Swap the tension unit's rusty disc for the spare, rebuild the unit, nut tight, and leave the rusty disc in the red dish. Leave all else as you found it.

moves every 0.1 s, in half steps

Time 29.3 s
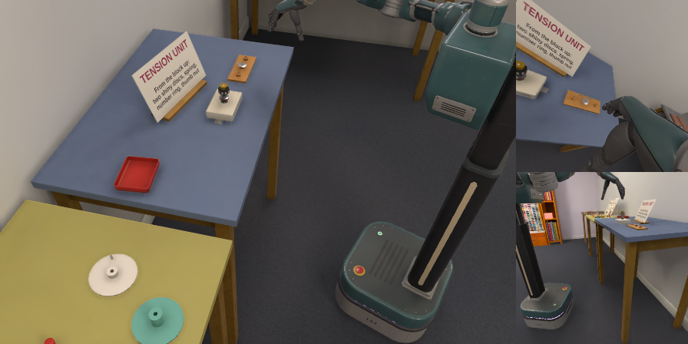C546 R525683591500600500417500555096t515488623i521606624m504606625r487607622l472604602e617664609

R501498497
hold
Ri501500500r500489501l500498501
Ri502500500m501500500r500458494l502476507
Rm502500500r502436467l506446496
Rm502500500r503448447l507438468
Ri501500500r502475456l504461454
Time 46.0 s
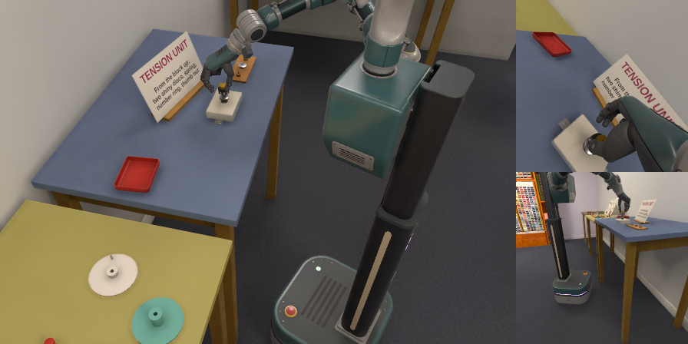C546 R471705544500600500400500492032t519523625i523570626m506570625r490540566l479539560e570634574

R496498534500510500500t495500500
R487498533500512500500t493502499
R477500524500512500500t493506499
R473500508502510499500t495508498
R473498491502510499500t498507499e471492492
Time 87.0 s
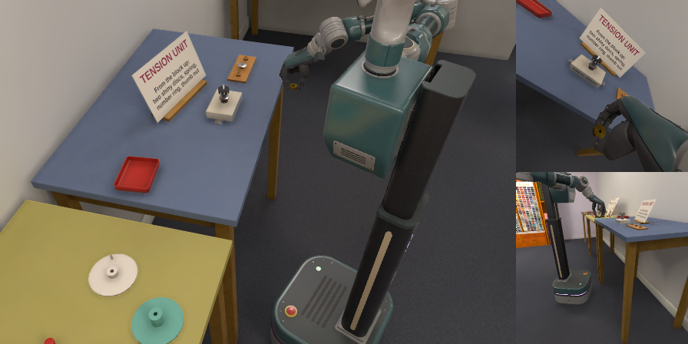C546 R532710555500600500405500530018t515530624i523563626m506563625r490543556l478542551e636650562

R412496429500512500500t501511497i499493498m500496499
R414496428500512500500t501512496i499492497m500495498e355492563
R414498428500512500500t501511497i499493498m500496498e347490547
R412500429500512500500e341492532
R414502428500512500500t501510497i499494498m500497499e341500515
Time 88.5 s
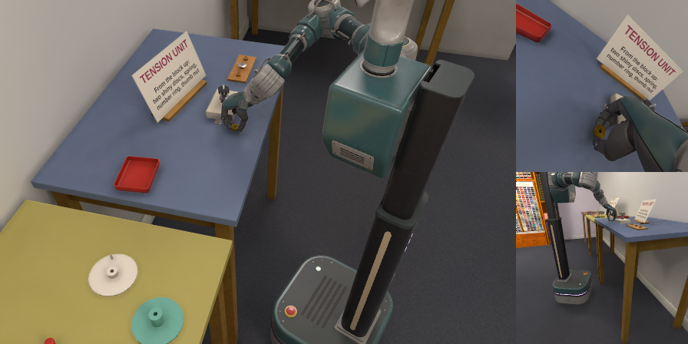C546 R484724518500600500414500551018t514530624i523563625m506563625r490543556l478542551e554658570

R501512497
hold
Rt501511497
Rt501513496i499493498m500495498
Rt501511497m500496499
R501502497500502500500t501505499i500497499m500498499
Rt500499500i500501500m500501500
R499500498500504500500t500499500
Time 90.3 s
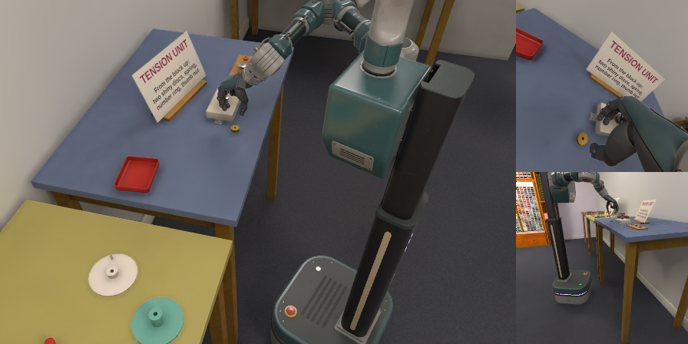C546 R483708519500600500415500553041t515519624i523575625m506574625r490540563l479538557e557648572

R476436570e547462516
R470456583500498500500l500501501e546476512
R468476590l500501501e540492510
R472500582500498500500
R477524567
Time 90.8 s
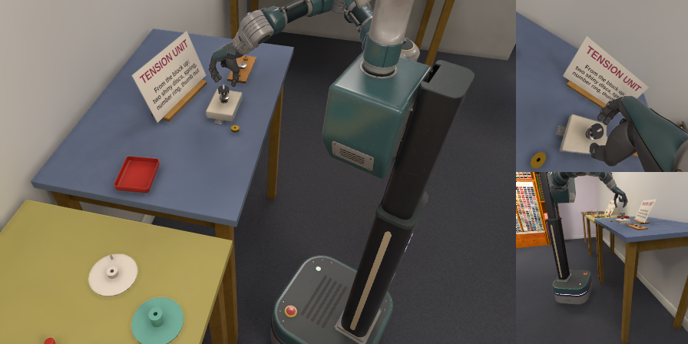C546 R477695539501600500414500551042t515518624i523575625m506575625r490540566l478539559e567642575

R487544539500498500500
R495554515
R499548498
R502534495
R500518496
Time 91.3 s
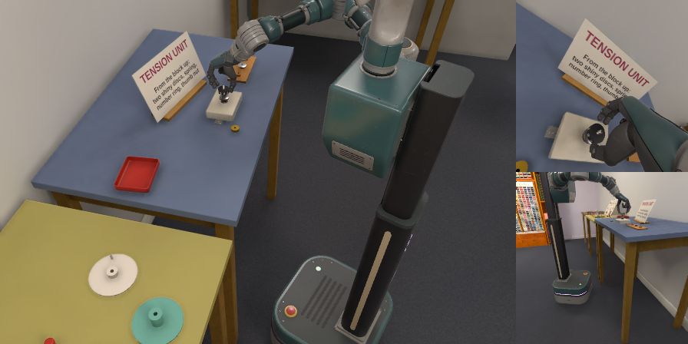C546 R474707547501600500414501550042t515518624i523575625m506575625r490540566l478539559e568648575

R501506497
hold
hold
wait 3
R502498495
hold
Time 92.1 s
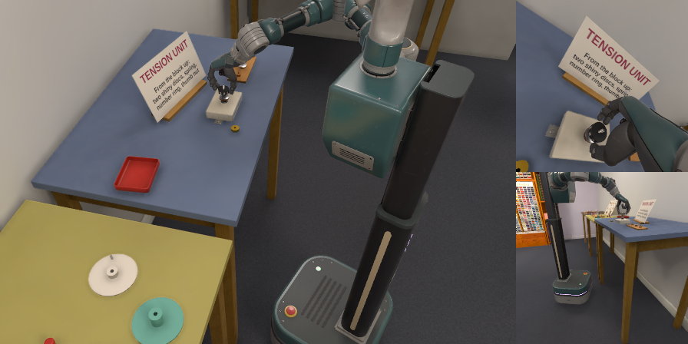C546 R474708546501600500414501550042t515518624i523575625m506575625r490540566l478539559e568649575

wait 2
Rt500504500i500496500m500496500
Rt500505500i500490500m500491500
Ri500495500m500496500
Rt500504500i500495500m500496500
Rt500499500i500499500
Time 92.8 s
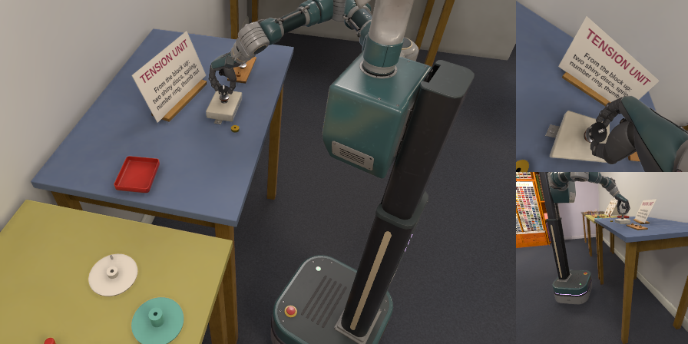C546 R474708546501600500414500550032t515522624i524569625m506569625r490540566l478539559e568649575

Rt500503500i500497500
Rt501508499i500496499m500497499r500500497l501500497
hold
R501492497t501508499i499494499m500495499r500500497
R499476498r500500497l501501498
R499462496501500502500l501501498e502478499
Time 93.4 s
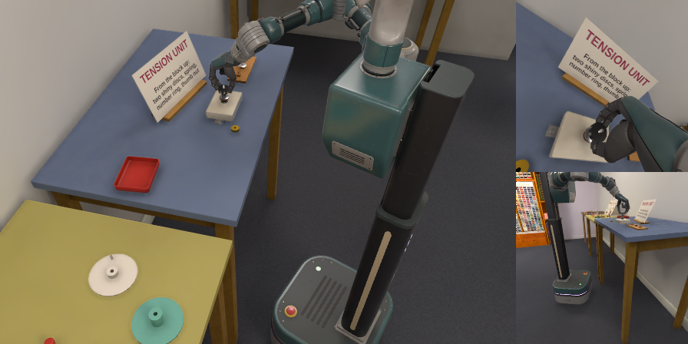C546 R474706547501600500414501550028t515524625i524567626m506567625r490540562l479539556e568648575

R500452496t500509498r500500497l500501498
R499452487
R494456468r500501497l500500498
R486472441
R478490416r500501498l500501498
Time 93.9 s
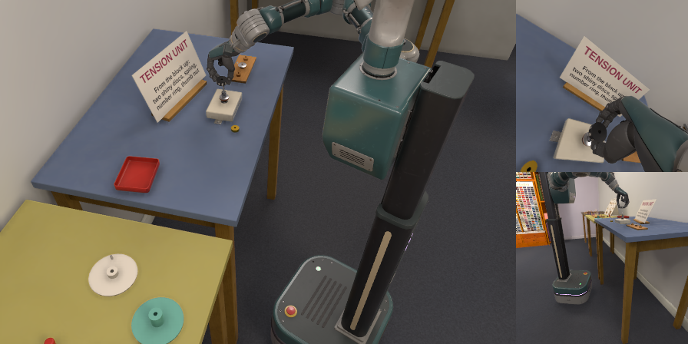C546 R473696541500600500414500550028t515524624i523567626m506567625r490541558l479540553e564643574

R474514401e423498474
R477540402r500501498l500501499
R482560415
R489576438
R494578464r499502499l500500499
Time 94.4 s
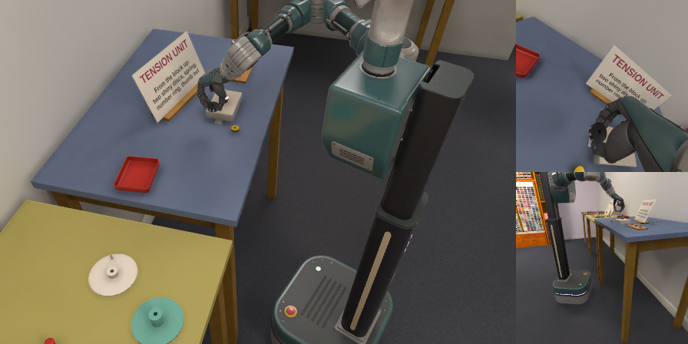C546 R467707519500600500414500550028t515524624i523567626m506567625r490542556l478541551e546648567

R498572484e483536489
R500564494
R500554496
R501546497
R501530497
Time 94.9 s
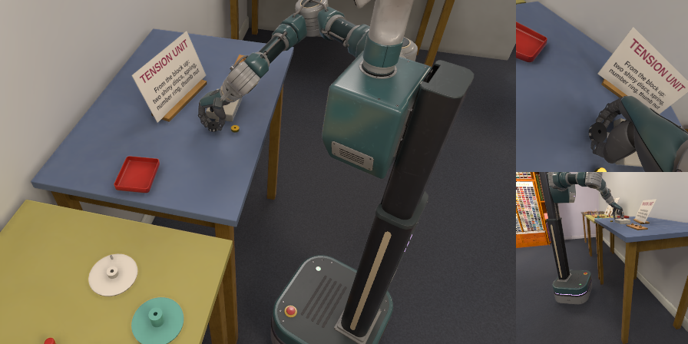C546 R467722517500600500414500550028t515524624i523567626m506567625r489543556l478541551e544656565

R501518497
hold
hold
Rt501507499m500497499
R499500498500502500500t500503500i500498500m500499500
R499500498500504500500t500499500i500501500m500501500
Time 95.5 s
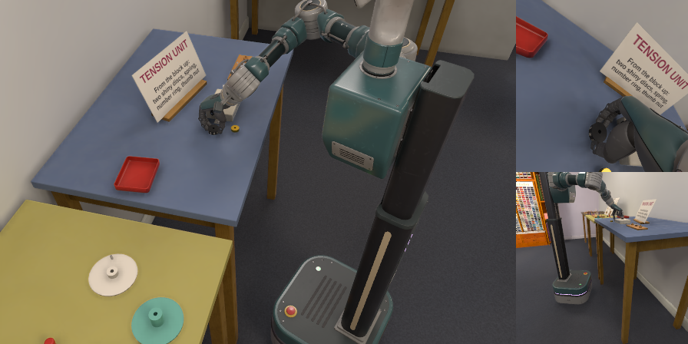C546 R467725517500600500414500550028t515524624i523567626m506567625r489543556l478541551e544658565

R501500497502504499500t500499500
Rt500499500i500502500m500502500
R501496497t500498500i500503500m500503500
R501480497t500496500i500505500m500504500
R499458498t500497500i500505500m500504500r500499501l500499501
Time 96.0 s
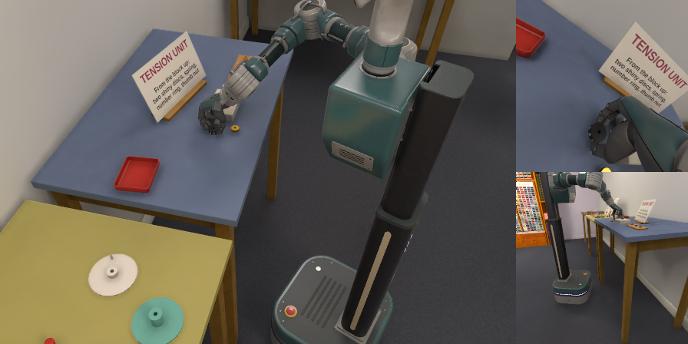C546 R467724517500600501415500552035t514521625i524571626m506570625r489543556l478541551e543657564

R499434498t500499500r500499502e505460507
R501416502i500501500r500498506l500499504e507448508
R505406519t501501500r500499504l501499504
R511408539500498500500r500499507l501499506
R517424564
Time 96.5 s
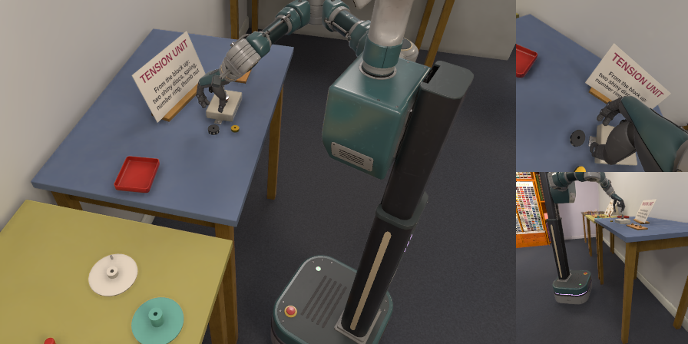C546 R468703522500600501414499552039t515520625i524574626m506573625r490541561l478540555e548646568

R521444582r500499504l501499504e575472533
R524468596500498500500l501500502e583484532
R524490594e579498527
R519524572r500500501
R510548543
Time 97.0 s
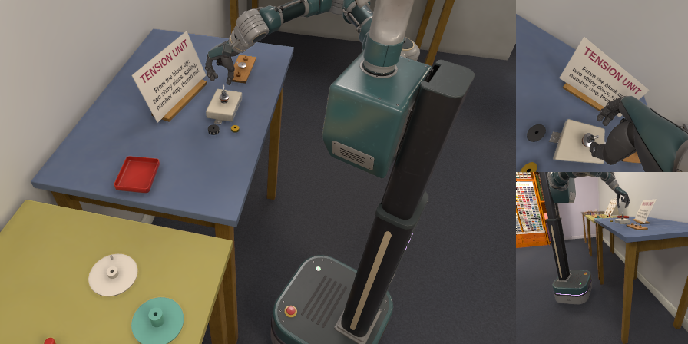C546 R474697544500600501414499551039t515520625i524574626m506573625r490540566l479539559e566643575

R504564516
R501562502500500500500
R501550497
R501532497
R501516497
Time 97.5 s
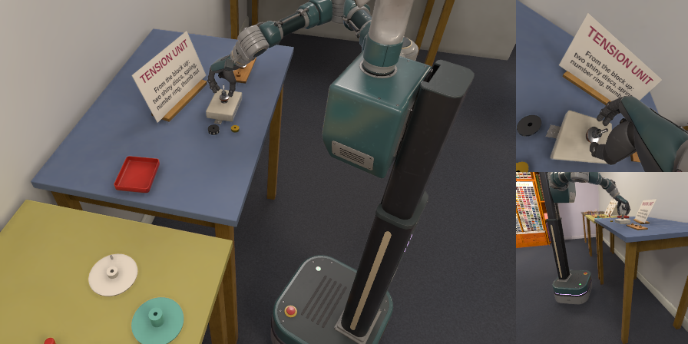C546 R474711546500600500414500550039t515520625i524574626m506573625r490540566l479539559e567650575

hold
hold
hold
Rt500506500i500493500m500495500
hold
Rt500506500i500493500m500495500
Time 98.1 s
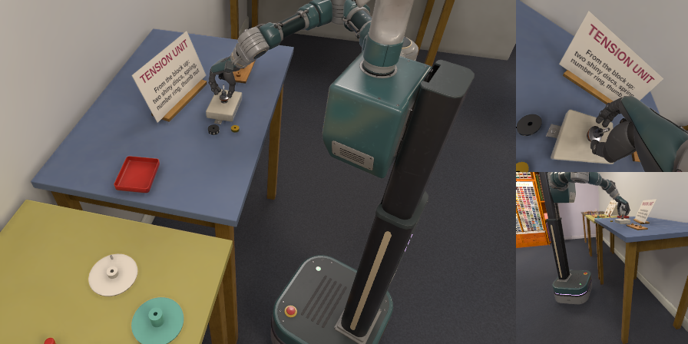C546 R474712546500600500414500550030t515524625i524569626m506570625r490540566l479539559e567651575

Rt500505500i500493500m500495500
Rt500505500i500493500m500495500
Rt500505500i500493500m500495500
Rt500505500i500493499m500495500
Rt500505500m500495500
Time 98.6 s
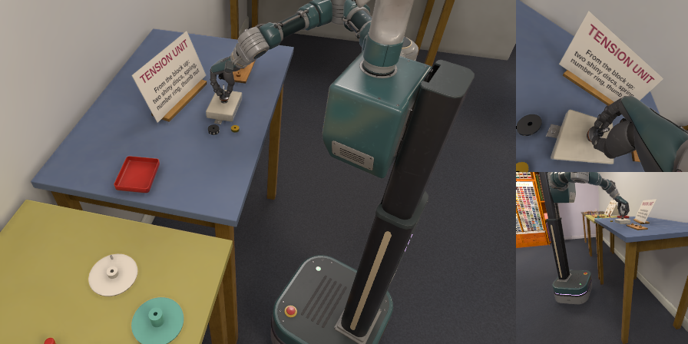C546 R474712546500600500414500550013t515532625i524558626m506562625r490540566l479539559e567651575

Rt500505500m500495500
Rt500505500i500498500m500495500
Rt500503498m500499499r500500499
Rt500504498i499497499m500499499r500500497l500500498
R501490497t500506498i499496499m500497499
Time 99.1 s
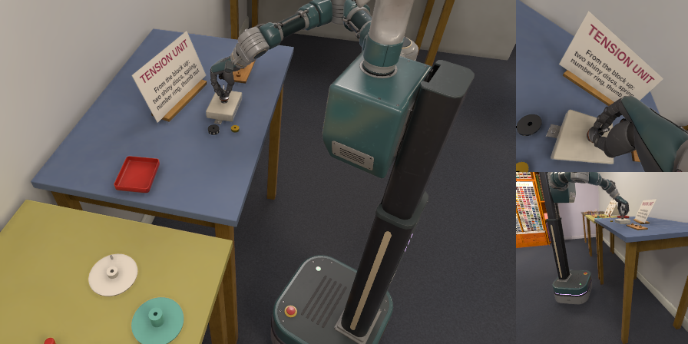C546 R474711546500600500414500550009t515534624i524556625m506559625r490540564l479539558e567651575

R501474497i499496499r500500497l500500497e501482502
R500456496r500501497
R500448496
R502448499
R502450506l500501499
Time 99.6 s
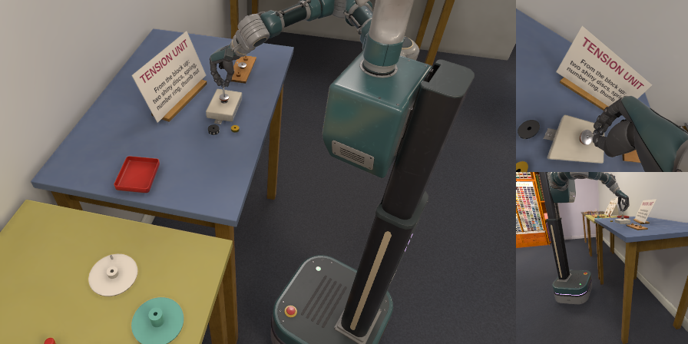C546 R474702547500600500414500551008t515534624i524556626m506558626r490541561l478539556e568646575

R506458528
R516470563
R524482594e559494509
R527492608e563498508
R528498609e558504505
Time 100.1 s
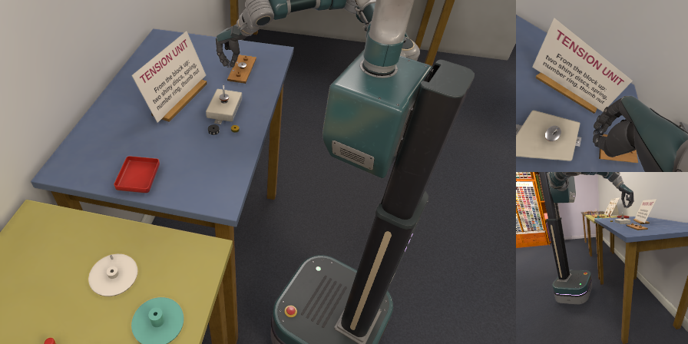C546 R479695567500600500414500551008t515534625i524556626m506558626r490541561l478540555e579643577

R528504609e551512504
R526506610e546506501
R528514609
R528516609
R527522608
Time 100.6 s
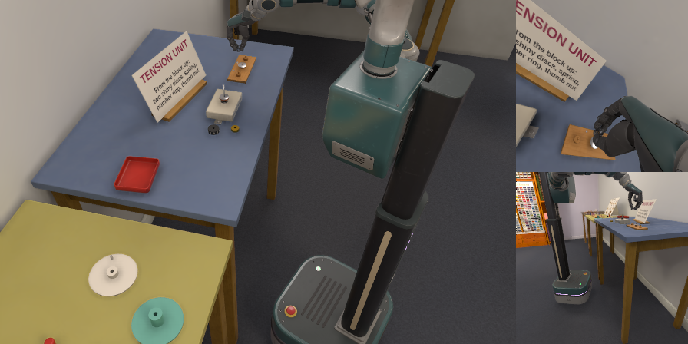C546 R486698596500600500414500550008t515534625i524556626m506558626r490541561l478540555e589646577

R526532604
R524542600
R521554582
R516560556e489520500
R509556529e489516500
